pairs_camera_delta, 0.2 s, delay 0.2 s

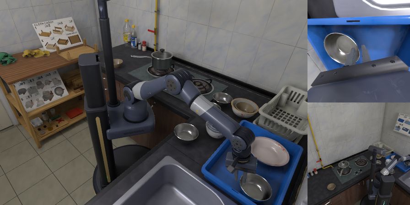R 368 322 854, 18 85 50, -87 -10 48, 19. Base. Camera 818, 2 -81 -59

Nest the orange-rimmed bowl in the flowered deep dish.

position x=+20 y=-63 z=+28 rotation rx=-0.5 ry=-12.0 rz=-3.9 grip=-1 | base forward=+0 left=+0 turn_left=+0.0
